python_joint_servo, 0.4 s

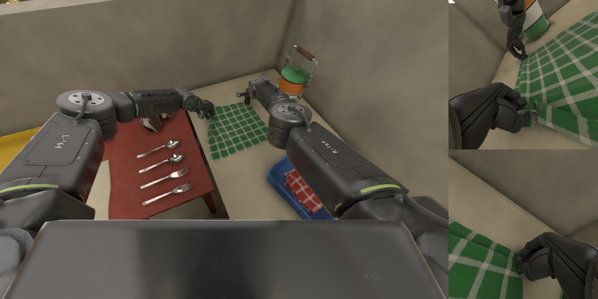R joints 71 -4 -94 5 80 -34 17, 735 -124 813, 1 0 -100, 100 1 1, 0, tips 14 40 101, 20 45 104, 5 46 104, -9 36 47, -18 35 43. L joints 79 23 -111 64 89 -24 3, 637 76 812, 2 -2 -100, -75 66 -3, 0, tips 14 -36 102, 19 -48 104, 5 -47 104, -8 -36 47, -18 -35 43. Torso joints 728. Base. Head 0 60. Camera 122 1 1381, 50 0 -87, 0 -100 0
right.servo_j([1.238, -0.075, -1.648, 0.096, 1.395, -0.591, 0.296])
right.gripper.move(0.000)
right.move_thumb(0.014, 0.040, 0.101)
right.move_index(0.020, 0.045, 0.104)
right.move_middle(0.005, 0.046, 0.104)
right.move_ring(-0.009, 0.036, 0.047)
right.move_little(-0.018, 0.035, 0.043)
left.servo_j([1.379, 0.405, -1.943, 1.123, 1.559, -0.415, 0.058])
left.gripper.move(0.000)
left.move_thumb(0.014, -0.036, 0.102)
left.move_index(0.019, -0.048, 0.104)
left.move_middle(0.005, -0.047, 0.104)
left.move_ring(-0.008, -0.036, 0.047)
left.move_little(-0.018, -0.035, 0.043)
torso.move(0.728)
base.move(0.000, 0.000, 0.000)
head.move(0.000, 1.046)

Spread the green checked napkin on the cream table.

right.servo_j([1.237, -0.071, -1.651, 0.103, 1.392, -0.591, 0.303])
right.move_thumb(0.014, 0.048, 0.097)
right.move_index(0.018, 0.041, 0.102)
right.move_middle(0.005, 0.040, 0.101)
right.move_ring(-0.009, 0.036, 0.046)
left.servo_j([1.251, 0.407, -1.706, 0.993, 1.841, -0.533, -0.559])
left.move_thumb(0.015, -0.047, 0.098)
left.move_index(0.018, -0.042, 0.102)
left.move_middle(0.004, -0.041, 0.101)
left.move_ring(-0.008, -0.035, 0.048)
head.move(0.002, 1.046)
